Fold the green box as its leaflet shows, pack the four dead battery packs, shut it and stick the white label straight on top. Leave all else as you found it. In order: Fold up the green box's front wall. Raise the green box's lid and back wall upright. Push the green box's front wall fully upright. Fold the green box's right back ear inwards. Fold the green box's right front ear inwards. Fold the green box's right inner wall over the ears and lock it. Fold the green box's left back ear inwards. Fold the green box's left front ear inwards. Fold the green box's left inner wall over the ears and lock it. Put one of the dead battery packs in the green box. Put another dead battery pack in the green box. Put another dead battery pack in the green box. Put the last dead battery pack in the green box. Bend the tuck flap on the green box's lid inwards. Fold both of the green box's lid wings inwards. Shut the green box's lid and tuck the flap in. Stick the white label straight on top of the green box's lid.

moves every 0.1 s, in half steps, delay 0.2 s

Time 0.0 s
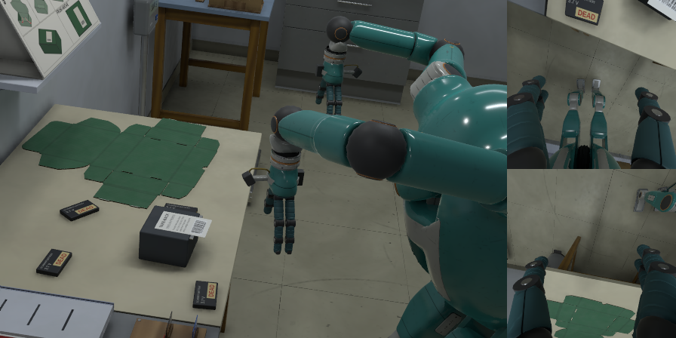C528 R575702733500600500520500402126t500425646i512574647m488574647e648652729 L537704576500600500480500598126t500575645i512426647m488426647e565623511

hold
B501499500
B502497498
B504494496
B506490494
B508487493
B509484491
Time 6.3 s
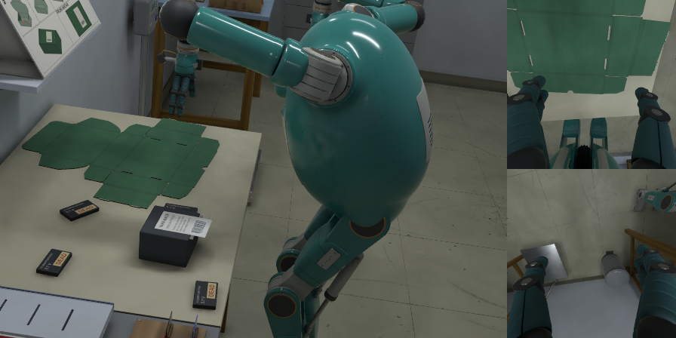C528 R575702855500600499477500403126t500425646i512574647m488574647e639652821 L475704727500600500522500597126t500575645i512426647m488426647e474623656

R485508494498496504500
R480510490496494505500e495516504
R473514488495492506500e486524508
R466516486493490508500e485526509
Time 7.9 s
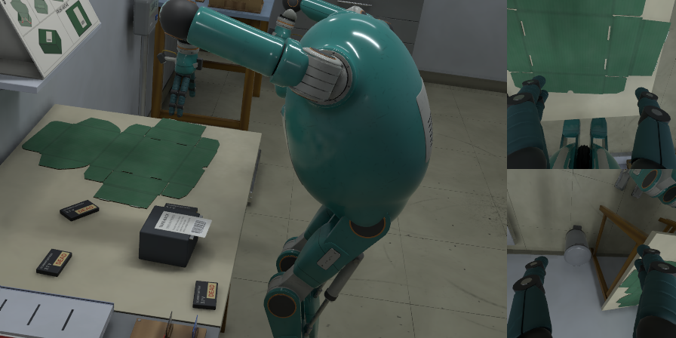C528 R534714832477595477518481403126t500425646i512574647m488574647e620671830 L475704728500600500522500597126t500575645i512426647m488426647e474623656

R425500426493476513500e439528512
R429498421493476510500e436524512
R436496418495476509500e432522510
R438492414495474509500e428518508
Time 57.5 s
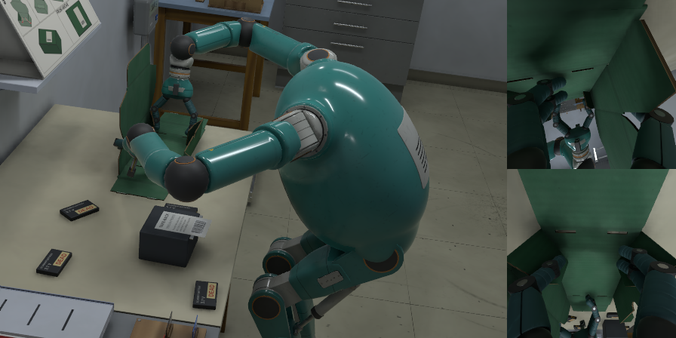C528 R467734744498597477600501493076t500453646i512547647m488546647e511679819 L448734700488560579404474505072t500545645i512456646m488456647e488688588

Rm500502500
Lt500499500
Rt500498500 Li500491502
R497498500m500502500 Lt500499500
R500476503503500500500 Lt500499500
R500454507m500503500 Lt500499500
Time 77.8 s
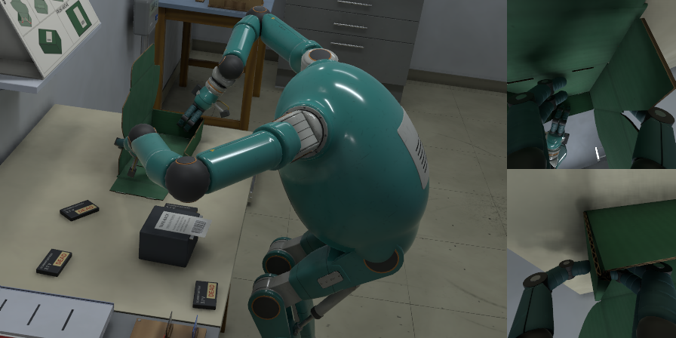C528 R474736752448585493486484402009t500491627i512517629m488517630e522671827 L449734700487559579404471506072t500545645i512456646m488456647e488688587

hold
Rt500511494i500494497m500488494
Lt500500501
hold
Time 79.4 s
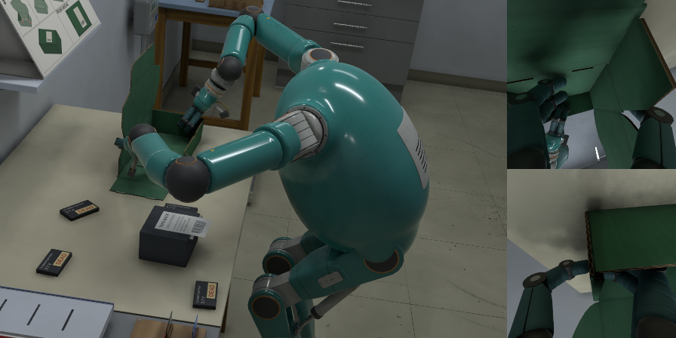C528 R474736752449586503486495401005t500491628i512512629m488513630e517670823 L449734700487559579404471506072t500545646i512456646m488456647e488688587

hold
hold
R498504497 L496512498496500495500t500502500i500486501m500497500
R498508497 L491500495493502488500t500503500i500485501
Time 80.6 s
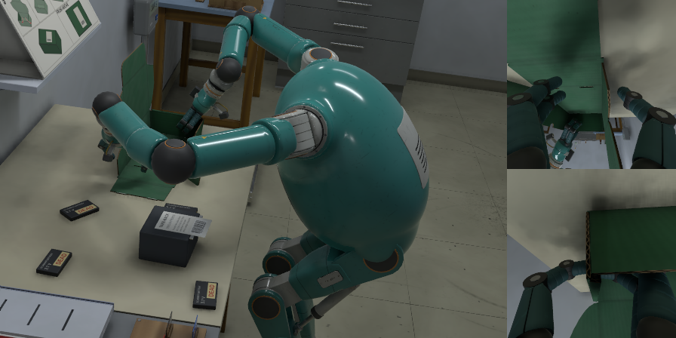C528 R474736752450586507486499401004t500491627i512513628m488513630e514670820 L443732683516587547406499533079t500548645i512451646m488453647e480683596

L493500478486514505500
hold
hold
hold
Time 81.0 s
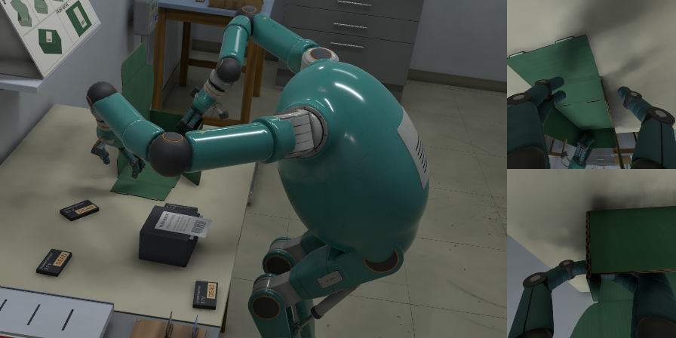C528 R474736752450586507486499401004t500491627i512513628m488513630e514670820 L441731676516593532411500546079t500549646i512452646m488453647e478680599

L509508508500504500500
L519514515500506500500
L536514510496508501500
L551508501492510503500
L558502503488512507500
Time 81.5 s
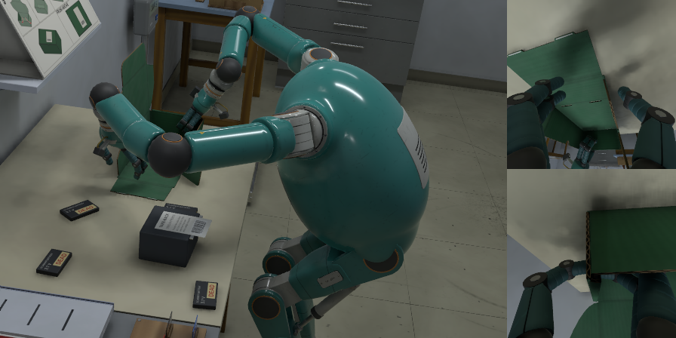C528 R474736752450586507486499401004t500491627i512513628m488513630e514670820 L443733677517593531412500548079t500549646i512452646m488453647e477681599

L559498518486516508500
R498512501 L552496538489518506500t500499499
L543498553497518502500
L527500565500512500500
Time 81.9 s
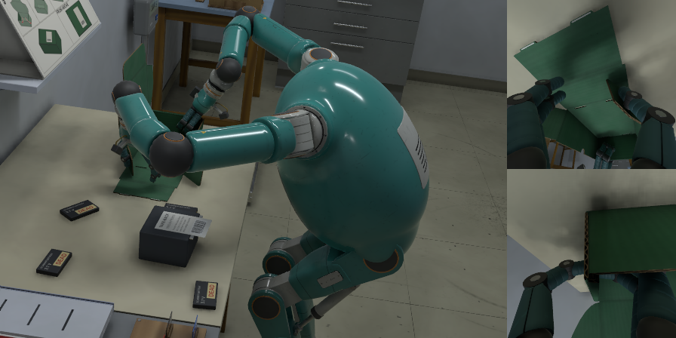C528 R474736751450586507486499401004t500491627i512513628m488513630e514670820 L455733679515596522417500556079t500549646i512452646m488453647e478680599

L514500557
L507498492500496500500
L506498422500490497500e546478429
L520502399498476491500e566466412
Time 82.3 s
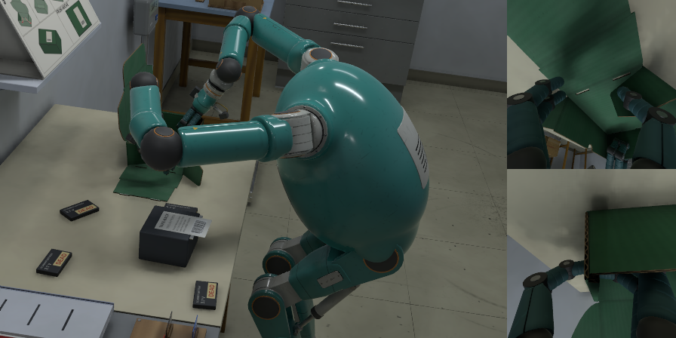C528 R474736751450586506486499401004t500491627i512513628m488513630e514670820 L462733691515597519422500563078t500547645i512452646m488453647e472682608

L541506413498462484500e569472422
L564506448494460476500e551482448
L582506482492460473500t500500501e529488472
L585504515490460477500
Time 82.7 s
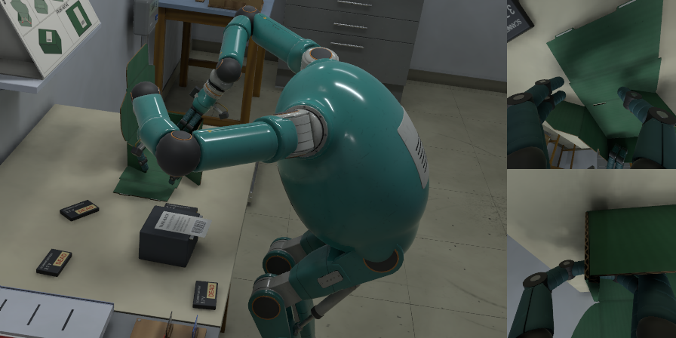C528 R474736751450586506486499401004t500491627i512513628m488513630e514670820 L467733673517596521412505548078t500548645i512452646m488453647e484676592

L575502538489458483500
L547502557490462490500
L516502566489466496500
L482500552494476502500
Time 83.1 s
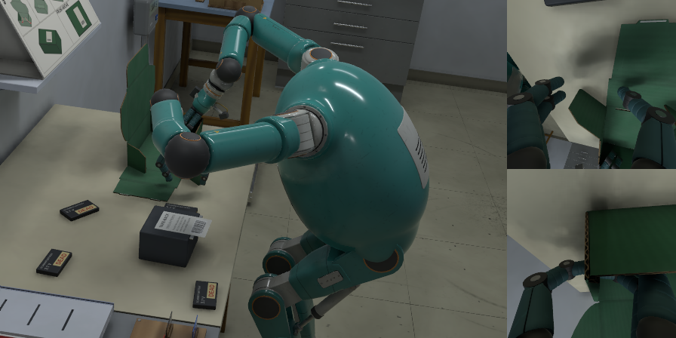C528 R474736751449586506486499401004t500491627i512513628m488513630e514670820 L485734675526594521404522518078t500548646i512452646m488453647e486675590

L459500529499486508500
L452502499507496512500
L450502478515504516500
L442502467520510523500
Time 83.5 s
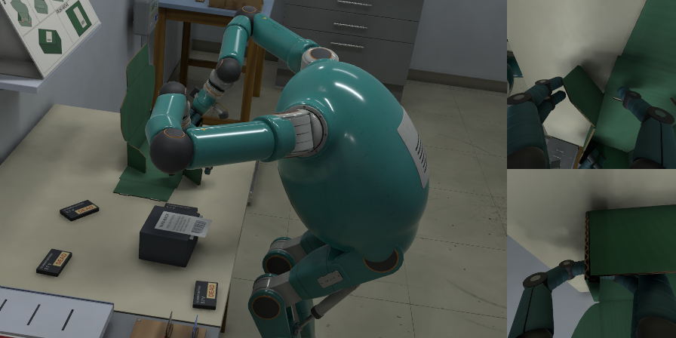C528 R474736751450586506486499401004t500491627i512513628m488513630e514670820 L483734685520596521402521499078t500548646i512452646m488453647e478678599

L434502470518514524500
Rt500513491i500492497m500491496 L433502486515506519500
L440502504511496511500e508496497
L452502527509498505500
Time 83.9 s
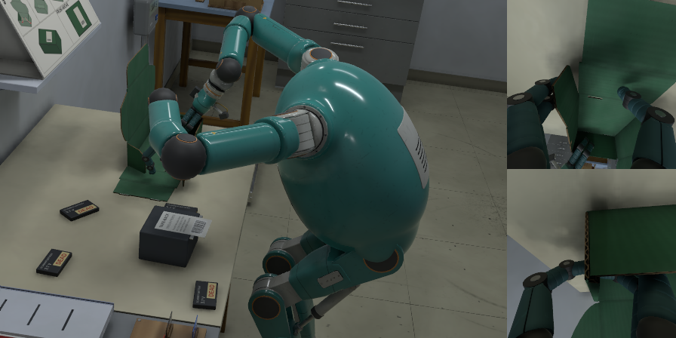C528 R474736751449586506486499401004t500491627i512513628m488513630e514670820 L468734680507594533400504508078t500548646i512452646m488452647e487676589

L468502547508506501500m500502500
L485504562503516500500
L496500574497522502500
L503498573490518503500
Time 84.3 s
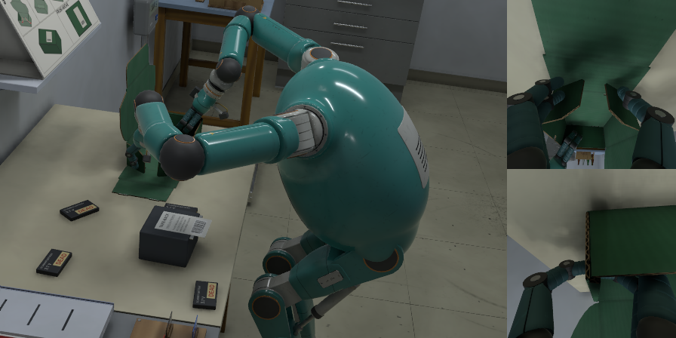C528 R474736751450586506486499401004t500491627i512513628m488513630e514670820 L460734685504592539400501508078t500548646i512452646m488452646e483678592

L507494565482512503500
L509492554476506506500
L509492541475502507500t500501499
L507494525481500505500t500502499
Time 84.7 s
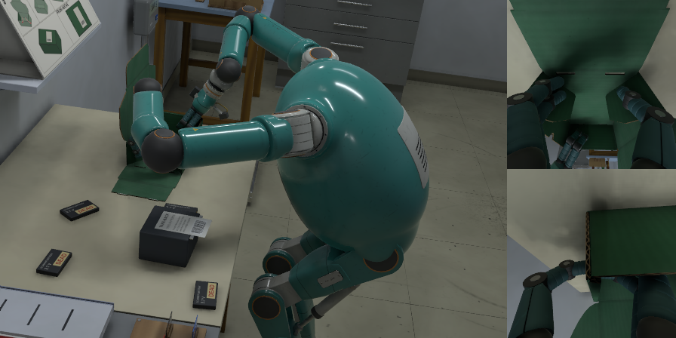C528 R474736751450586507486499401004t500491627i512513628m488513630e514670820 L460734700508594532402501521077t500547646i512452646m488454647e472682608

L503498513m500499500
L501500504497500500500
hold
Lm500498500
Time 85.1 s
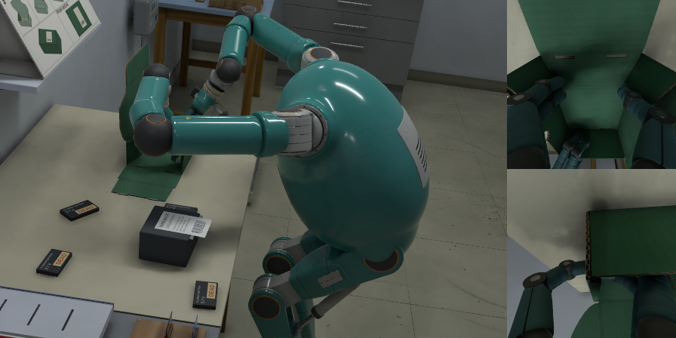C528 R474736751450586506486499401004t500491627i512513628m488513630e513670820 L461733706504598519403500522078t500548645i512452646m488454647e466680620

hold
L498496501
L498476497498500501500m500498500e500480503
L498454491496500501500t500500501e501466502
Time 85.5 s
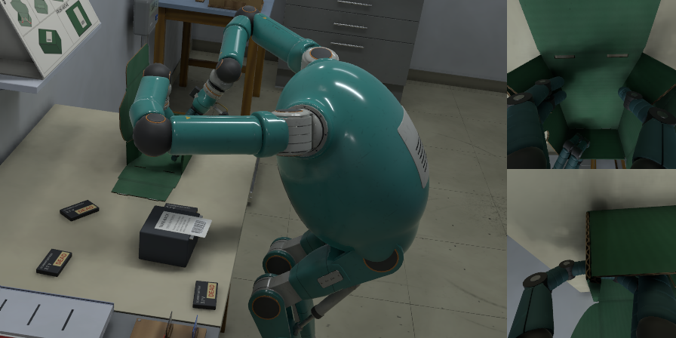C528 R474736751450586506486499401004t500491627i512513628m488513630e514670820 L461733706505598519403500522078t500549645i512452646m488454647e466680620

L497440490m500498500
L498438494497496500500t500496499i500505499m500503498
L500460507494478499500t500491492i500513488m500512488
L501482522492458499500t500489489i500513487m500512488
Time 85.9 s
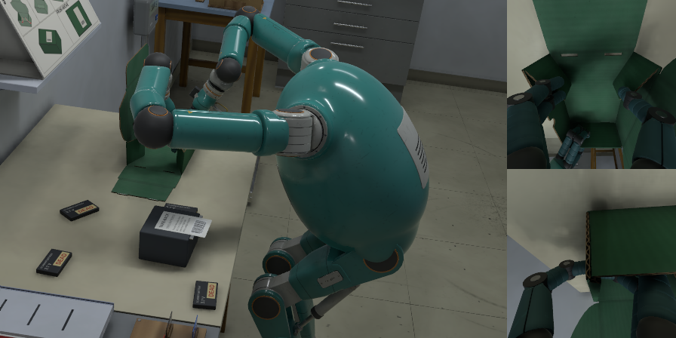C528 R474736751450586506486499401004t500491627i512513628m488513629e514670820 L461724704504598517403500522079t500548646i512452646m488453647e467675620

L504492528490450497500t500489487i500512486m500513486
L505492529490448497500t500489490i500510493m500511493
Rm500492497 L504492528489448499500i500510497m500511496
L505494529489448499500i500503499
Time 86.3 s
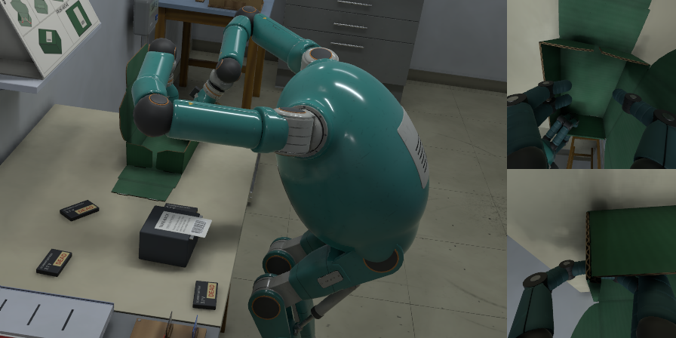C528 R474736751450586506486499401004t500491627i512513628m488513629e514670820 L462718708501599512400502496054t500537636i512467634m488466635e465670626

L504494532490448497500t500497499i500505499
L502496536490448497500t500496500
L497498548493448498500t500502502i500505499m500503499e498484560
L492502559496450498500t500494497i500508497m500507497e500486566
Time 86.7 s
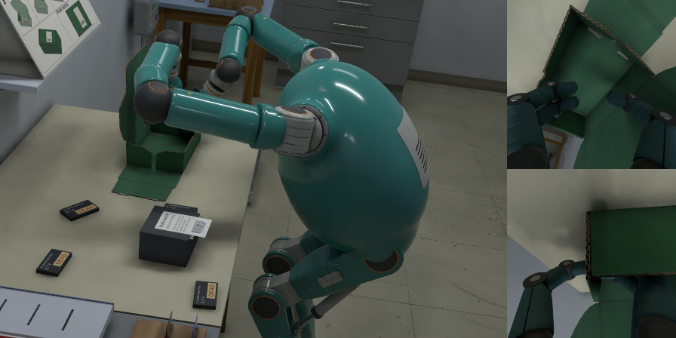C528 R474736751450586506486499401004t500491627i512513628m488513630e514670820 L463716714500600504410501457037t500529629i512474631m488476631e464667637

L488504573497450500500t500498499i500501500m500501499
L487508581500450500500t500493497i500502499m500503499
L486512584501448502500t500499501i500496501m500496501
L485512579501452502500i500497501m500497501
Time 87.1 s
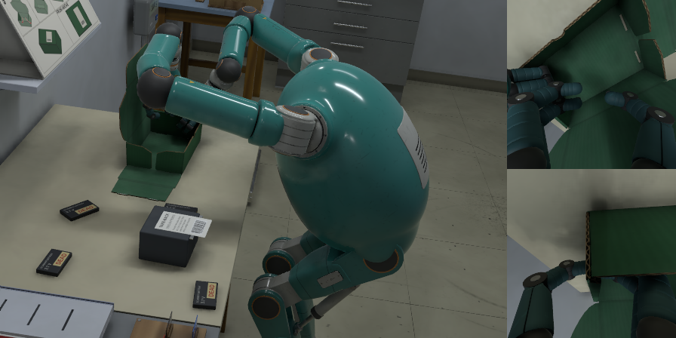C528 R474736751450586507486499401004t500491627i512513628m488513630e514670820 L462716726500600499433500426027t500525628i512481629m488481629e463664652

L489518561501466502500
L492522539501480502500
L495514516501490502500
L498506504
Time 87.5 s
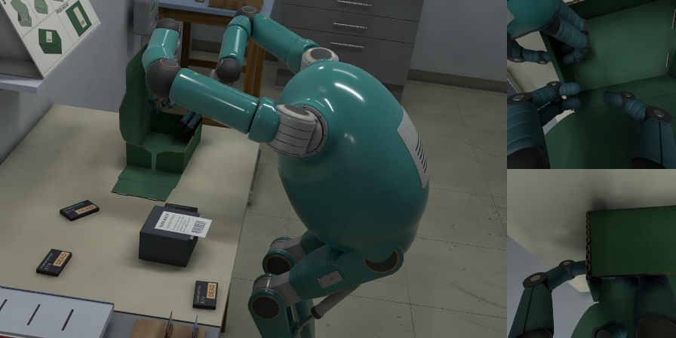C528 R474737751450586506486499401004t500491627i512513628m488513630e514670820 L459719743500600499462499408029t500524629i512478630m488478630e466666669

L499502498502500499500
hold
hold
L499510498
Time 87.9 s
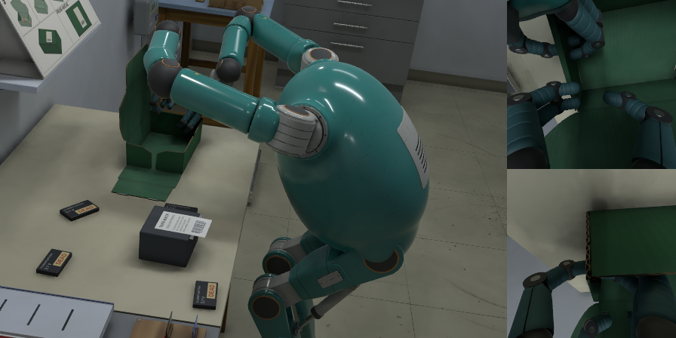C528 R474737751450586506486499401004t500491627i512513628m488513630e514670820 L459721745500600500466500406029t500524629i512477630m488477630e466667671

L496520495500498500500
L496524495
L499524498
L500522500
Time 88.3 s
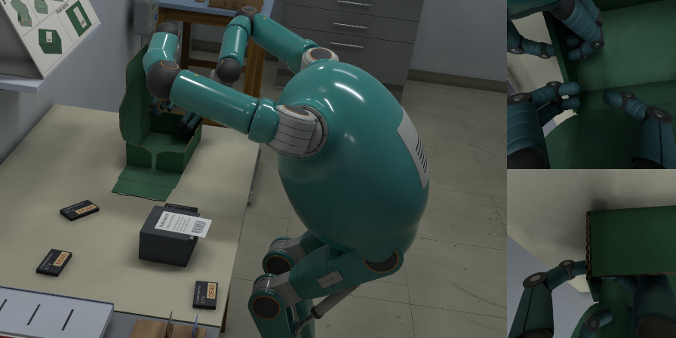C528 R474737751450586506486499401004t500491627i512513628m488513630e514670820 L458723745500600500466500406029t500524629i512477630m488477630e466668670

L498522501
L498524501
L499528498m500498503
L498528497m500497504
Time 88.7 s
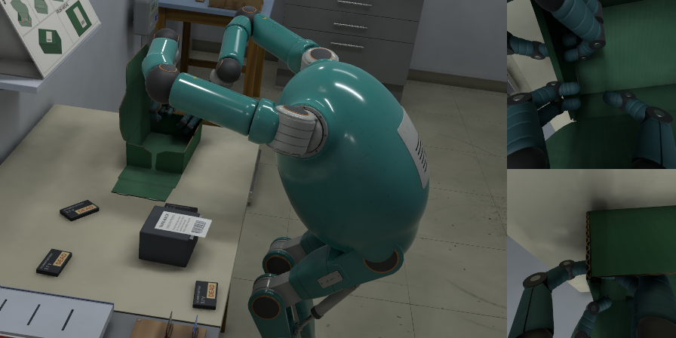C528 R474737751450586506486499401004t500491627i512513628m488513630e514670820 L458726745500600501467501406029t500524629i512478630m488479629e465670670

Li500498502
Li500498503m500496505
Li500497503m500495505
Lm500495506
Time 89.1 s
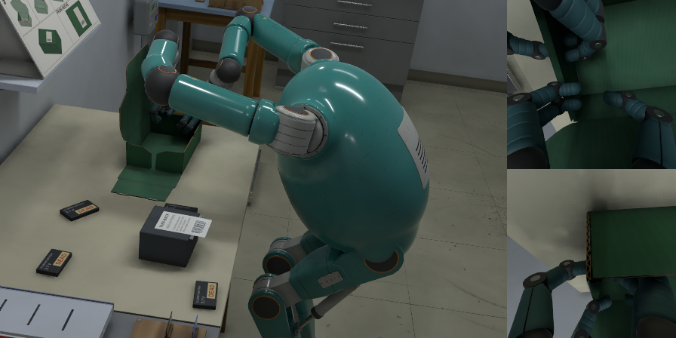C528 R474737752450586507486499401004t500492627i512513629m488513630e514670820 L458727745500600503466503406028t500524629i512478629m488479628e465670669

L499528498i500497503m500494506
Rt500510494i500493497m500494498 L499530498i500497503m500494506
Rt500503498i500497499m500498499 Li500497504m500494507
R499508498t500499500i500501500m500501500 Li500496504m500493507
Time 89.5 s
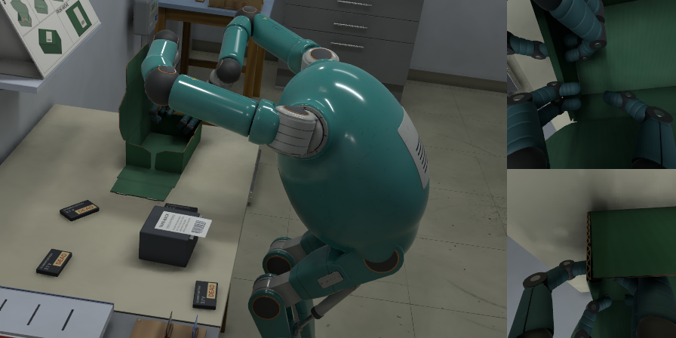C528 R474737751450586507486499401004t500492627i512513629m488513630e514670820 L458727745500600503467503406028t500524629i512478629m488479628e465670669

hold
R500506500 Lm500492507
R498502501
R497500500 Li500496503m500492507
